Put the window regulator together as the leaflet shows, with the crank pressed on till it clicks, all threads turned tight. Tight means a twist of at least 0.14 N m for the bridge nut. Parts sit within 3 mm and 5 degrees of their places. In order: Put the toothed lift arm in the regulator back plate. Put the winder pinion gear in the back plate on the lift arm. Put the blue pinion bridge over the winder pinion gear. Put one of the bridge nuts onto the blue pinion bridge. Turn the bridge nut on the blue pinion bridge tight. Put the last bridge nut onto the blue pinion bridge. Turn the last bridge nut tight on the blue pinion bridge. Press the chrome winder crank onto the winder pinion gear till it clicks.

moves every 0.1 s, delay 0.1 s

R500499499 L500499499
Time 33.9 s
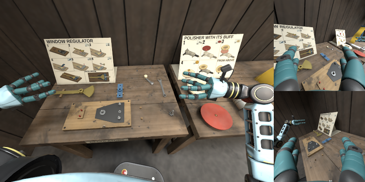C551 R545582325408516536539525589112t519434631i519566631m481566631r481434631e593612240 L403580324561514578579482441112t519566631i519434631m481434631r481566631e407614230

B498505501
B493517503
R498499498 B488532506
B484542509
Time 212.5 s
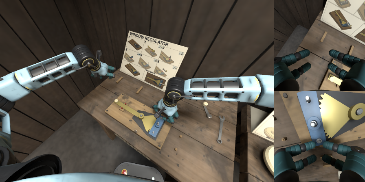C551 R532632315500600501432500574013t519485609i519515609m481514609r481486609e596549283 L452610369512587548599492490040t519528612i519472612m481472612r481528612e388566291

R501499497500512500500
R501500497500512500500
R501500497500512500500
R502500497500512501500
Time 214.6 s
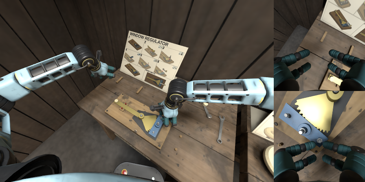C551 R533632312500600501488499599013t519485609i519515609m481514609r481486609e598550281 L452610369512587548599492490040t519528612i519472612m481472612r481528612e388566291

R500500497500512501500
R500500497500512501500e500498500
R501500496500512500500
R501499496500512500500
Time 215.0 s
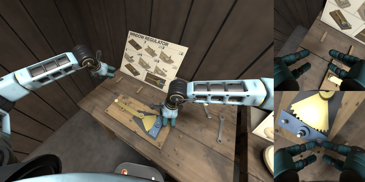C551 R533633311500600501503499600013t519485609i519515609m481514609r481486609e598550281 L452610369512587548599492490040t519528612i519472612m481472612r481528612e388567291

R500499497500512500500
R500499498500511500500
R500500498500508500500
hold
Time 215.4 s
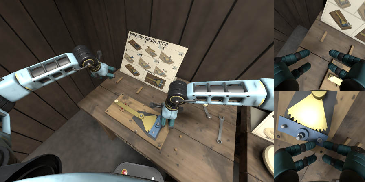C551 R533633311500600500518500598013t519485609i519515609m481514609r481486609e598550281 L452611369512587548599492490040t519528612i519472612m481472612r481528612e388567291

hold
hold
Rt500499500i500501500m500501500r500499500
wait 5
R500499499
R500496499
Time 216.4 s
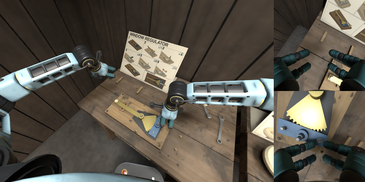C551 R533633310500600500521500598015t519484609i519516609m481515609r481485609e598550281 L452611369512587548599492490040t519528612i519472612m481472612r481528612e388567291

R500494499
R501492499
R501494499500498500500
R501501501500488500500
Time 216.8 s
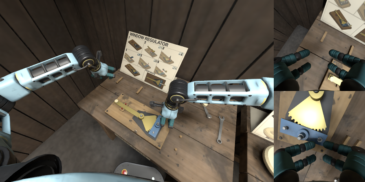C551 R533631310500600500521500598015t519484609i519516609m481515609r481485609e599550281 L452611369512587548599492490040t519528612i519472613m481472612r481528612e388567291

R501508504500476500500
R501509506500461500500
R500504508500451500500
R498501507500445500500
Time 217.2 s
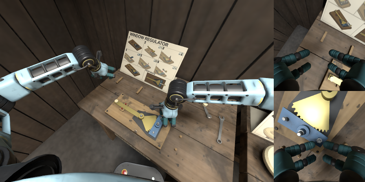C551 R533633312500600500488500599015t519484609i519516609m481515609r481485609e598551281 L452611369512587548599492490040t519528612i519472612m481472612r481528612e388567291

R496499507500444500500e493498505
R495499506500444500500e491497506
R494498505501447500500
R496499503501460500500
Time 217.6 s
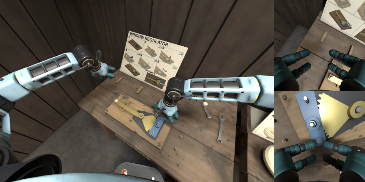C551 R532633315500600500428500569015t519484609i519516609m481515609r481485609e596550283 L452610369512587548599492490040t519528612i519472612m481472612r481528612e388566291

R498499501501478500500
R500499500500492500500
hold
hold
